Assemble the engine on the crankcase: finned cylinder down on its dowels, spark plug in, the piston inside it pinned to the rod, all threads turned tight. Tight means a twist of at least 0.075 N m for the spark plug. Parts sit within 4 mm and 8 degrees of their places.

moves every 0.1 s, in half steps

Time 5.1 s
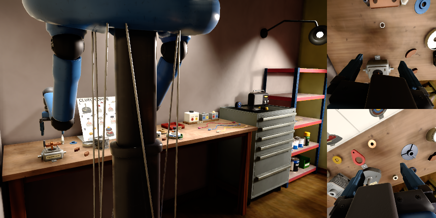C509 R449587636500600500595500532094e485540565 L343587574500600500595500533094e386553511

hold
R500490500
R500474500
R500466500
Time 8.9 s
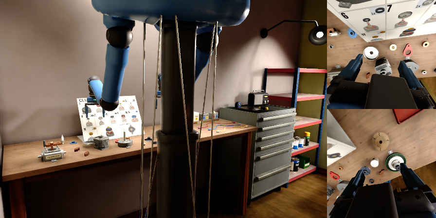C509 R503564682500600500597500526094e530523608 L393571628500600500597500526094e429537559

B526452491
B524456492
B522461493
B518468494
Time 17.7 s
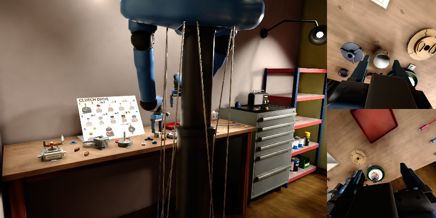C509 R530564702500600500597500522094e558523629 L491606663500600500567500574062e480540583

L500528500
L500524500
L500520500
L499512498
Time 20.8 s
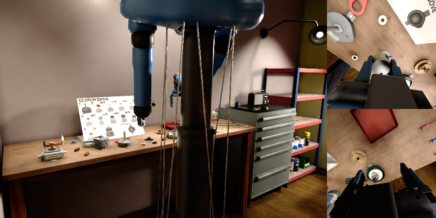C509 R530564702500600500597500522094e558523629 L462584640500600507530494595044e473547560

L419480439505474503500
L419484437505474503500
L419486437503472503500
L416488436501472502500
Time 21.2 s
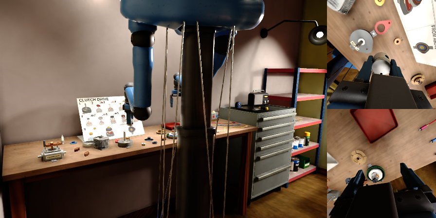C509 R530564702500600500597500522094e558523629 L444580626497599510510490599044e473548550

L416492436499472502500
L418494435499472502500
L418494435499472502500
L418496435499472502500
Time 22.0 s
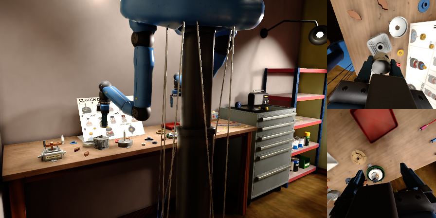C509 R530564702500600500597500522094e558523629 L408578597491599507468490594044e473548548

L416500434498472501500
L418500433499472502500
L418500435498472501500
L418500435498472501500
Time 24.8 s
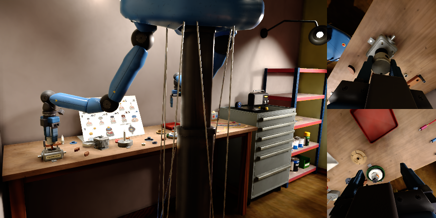C509 R530564702500600500597500522094e558523629 L351590551500600500412500547044e431537548

L500510500
L499510498
L501508498
L500508500498498501500
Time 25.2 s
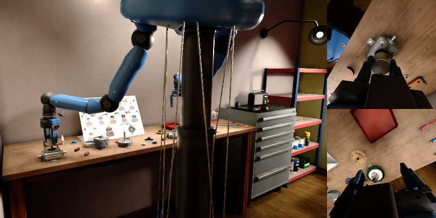C509 R530564702500600500597500522094e558523629 L351592551500600500412500547044e431537548

L500510500
L500510500500500500500
L500508500
hold
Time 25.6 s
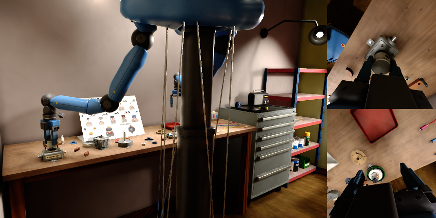C509 R530564702500600500597500522094e558523629 L351594551500600500412500547044e431537548

hold
hold
L498500501
hold
hold
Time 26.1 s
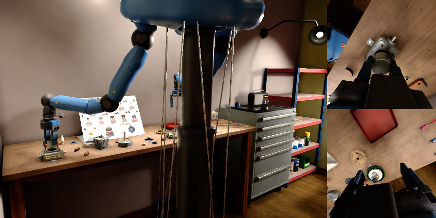C509 R530564702500600500597500522094e558523629 L351594551500600500412500547044e431537548

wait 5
L500500500500500500514
hold
hold
hold
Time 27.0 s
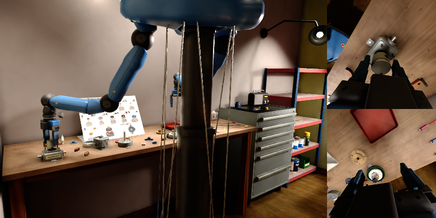C509 R530564702500600500597500522094e558523629 L351594551500600500411500547058e431537548

hold
L502488499
L501470498500500500484
L502458499502496499500
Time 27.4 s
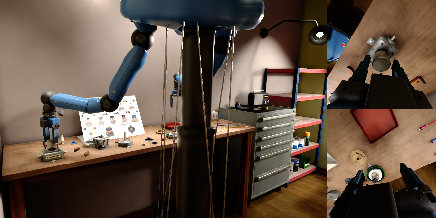C509 R530564702500600500597500522094e558523629 L351590551500600500411500546058e431537548

L501452502506488500500
L495458505511480503500
L491470513514474505500
L484482525516472506500
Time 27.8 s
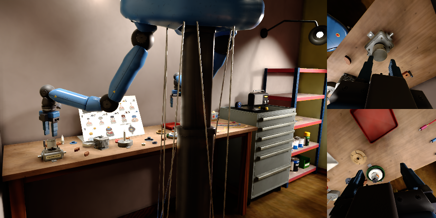C509 R530564702500600500597500522094e558523629 L350582554496600509405494531042e431537547

L478494533518470505500
L475504538518470505500
L472510541518470505500
L472512541516470506500
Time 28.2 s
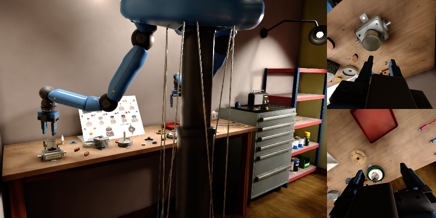C509 R530564702500600500597500522094e558523629 L344583562489597520401487506042e430536548

L472512541516470506500
L472512541518470505500
L471512539518470505500
L471512539516470506500
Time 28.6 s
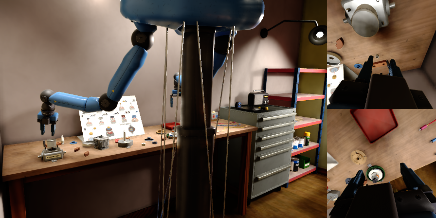C509 R530564702500600500597500522094e558523629 L337586571479594529403484481042e429536549

L471512539516470506500
L471510539516470506500
L473510538516470506500
L473512536516470506500
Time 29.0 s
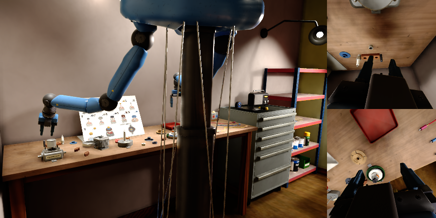C509 R530564702500600500597500522094e558523629 L332588579470589533410484460042e429536551

L473512536518470505500
L471510537519470507500
L471510537517470508500
L471512537516470506500
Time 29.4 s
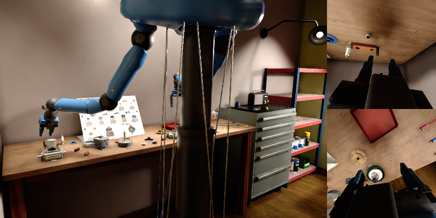C509 R530564702500600500597500522094e558523629 L324591588456582536424488436042e429536554

L471512537516470506500
L471512537516470506500
L471512537516470506500
L471512537516470506500
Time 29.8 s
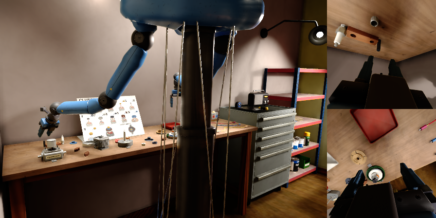C509 R530564702500600500597500522094e558523629 L317594597444575534442494419042e427534558

L473512532516472506500
L482514524512478505500
L489512511507484502500
L497508503504492501500
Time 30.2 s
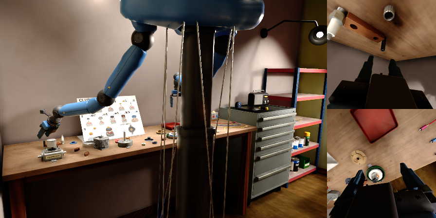C509 R530564702500600500597500522094e558523629 L314597601437571531455500411042e424531561

L500502500502496501500
hold
hold
hold
L500504500500500500487
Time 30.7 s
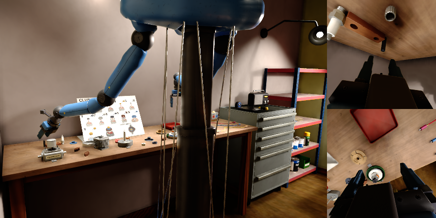C509 R530564702500600500597500522094e558523629 L314597601436571531456500410042e424531562

L500516500
L502526499
L502528499
L502524499
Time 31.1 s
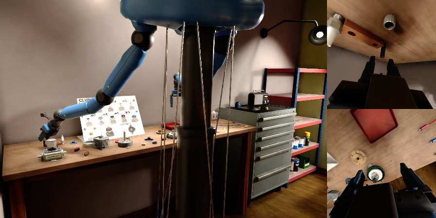C509 R530564702500600500597500522094e558523629 L314602601436571531456500410029e422530562

L500514500
L500506500
hold
hold
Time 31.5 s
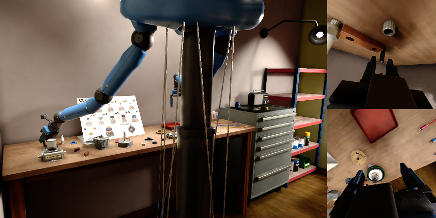C509 R530564702500600500597500522094e558523629 L314605601436571531456500410029e420529563

hold
L499500498500500500471
hold
hold
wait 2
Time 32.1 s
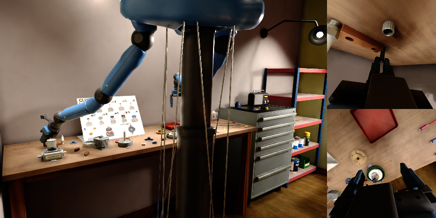C509 R530564702500600500597500522094e558523629 L314605601436571531456500410012e420528563

hold
hold
hold
L500478500
L502460499500502500500
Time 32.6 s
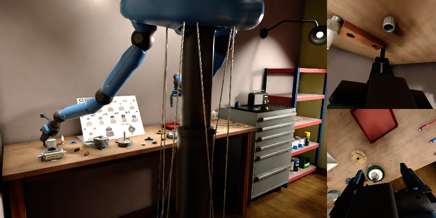C509 R530564702500600500597500522094e558523629 L314602601436571531456500410010e422529562

L512460492491508498500
L521470486483514498500
L526478482477520500500
L530484481475524499500
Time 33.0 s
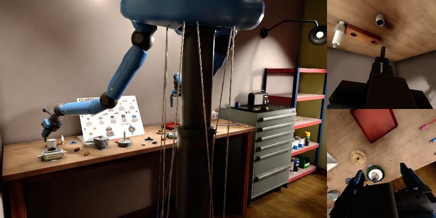C509 R530564702500600500597500522094e558523629 L319595598441575528445488417010e428534560

L532486479472524497500
L530486479472524497500
L530486479473524499500
L532488479473524499500
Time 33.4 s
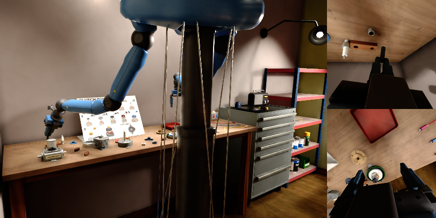C509 R530564702500600500597500522094e558523629 L326592594447582522431473433010e433537559

L530486479472524497500
L530486479472524497500
L530488479473524499500
L530490479473524499500
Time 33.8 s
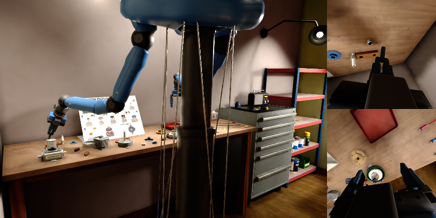C509 R530564702500600500597500522094e558523629 L332590589451586514420462454010e437539558

L530490479472522497500
L529490478472522497500
L531494477473524499500
L531494477473524499500
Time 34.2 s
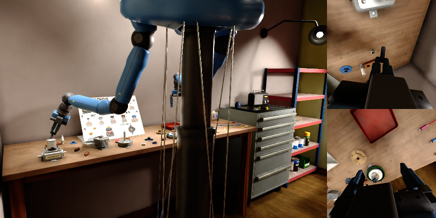C509 R530564702500600500597500522094e558523629 L339588584454589504413456479010e442541557

L531496477472524497500
L529498478472524497500
L529498478473524499500
L531500477473524499500
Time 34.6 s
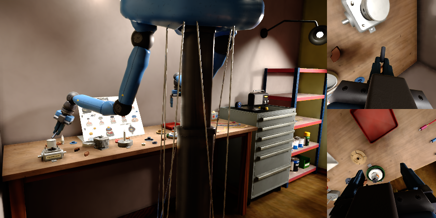C509 R530564702500600500597500522094e558523629 L346587579455589493411455505010e447543556

L529502478473522499500
L529504476470522498500
L529506478472524497500
L529506478473524499500
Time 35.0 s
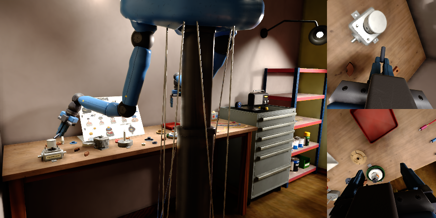C509 R530564702500600500597500522094e558523629 L353589574454587483414460531010e453545555

L531508477473524499500
L529508478473524499500
L529510478472524497500
L527510478472524497500
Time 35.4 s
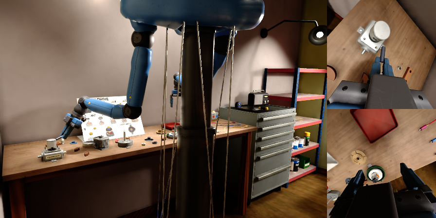C509 R530564702500600500597500522094e558523629 L359591569451583473421471554010e460547553

L527508478473522499500
L527510478473522499500
L525510479471524500500
L521510478473524499500
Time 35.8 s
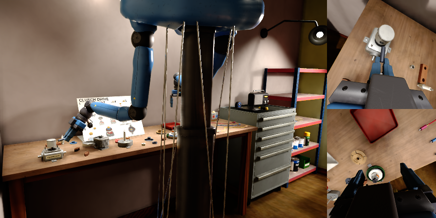C509 R530564702500600500597500522094e558523629 L365593564446577465433485572010e468548550

L515512479475522499500
L507512481475520499500
L501510487481516499500
L496508493489510499500
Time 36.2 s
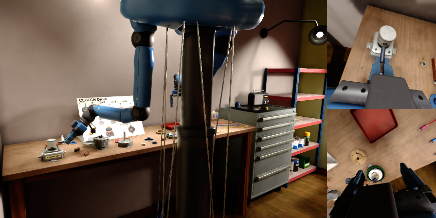C509 R530564702500600500597500522094e558523629 L366595561442571461443498582010e472548548

L495504495494506500500
L495502497
hold
L500498500
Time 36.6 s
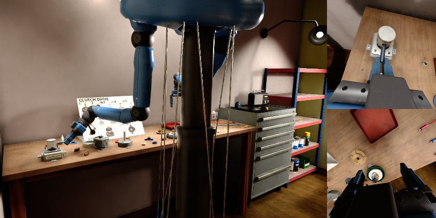C509 R530564702500600500597500522094e558523629 L365596560441571461445500583010e472548548

hold
hold
hold
L497500497
L493500496
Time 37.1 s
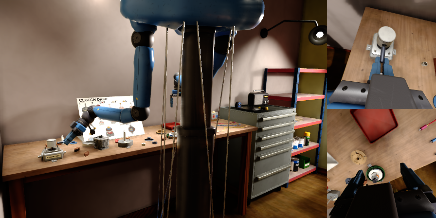C509 R530564702500600500597500522094e558523629 L365596560441571461445500583010e471548548

L490498494
L492498492
L492500494
L492500494
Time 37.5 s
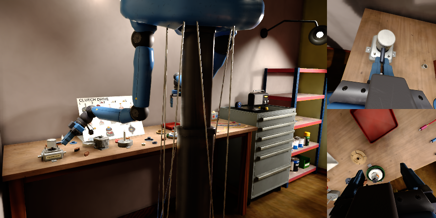C509 R530564702500600500597500522094e558523629 L363596559441571461445500583010e470548549

L490500494
L490500494
L492500494
L492500494
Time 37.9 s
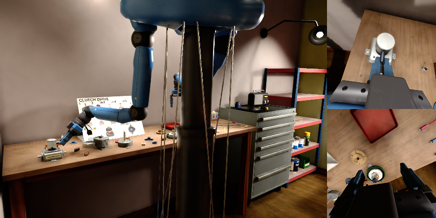C509 R530564702500600500597500522094e558523629 L361596558441571461445500583010e469548549

L490500492
L490500492
L492500494
L492500494
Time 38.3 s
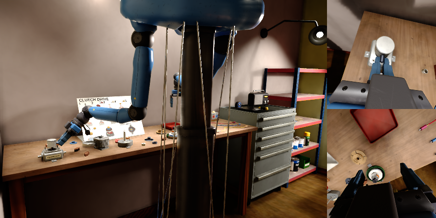C509 R530564702500600500597500522094e558523629 L359596556441571461445500583010e468548549

hold
hold
hold
L500500500500500500510
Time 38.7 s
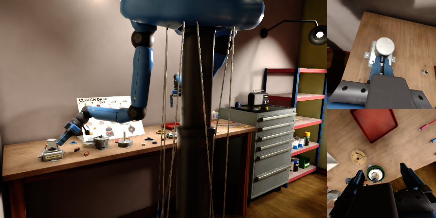C509 R530564702500600500597500522094e558523629 L358596556441571461445500583010e467548550

L500500500500500500507
hold
hold
hold
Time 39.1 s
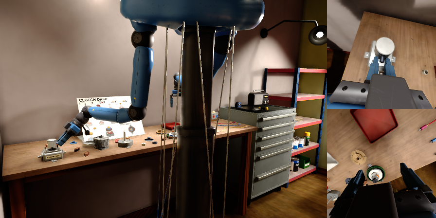C509 R530564702500600500597500522094e558523629 L358596556441571461445500583017e467548549

hold
L504500501
L512500507
L517500510
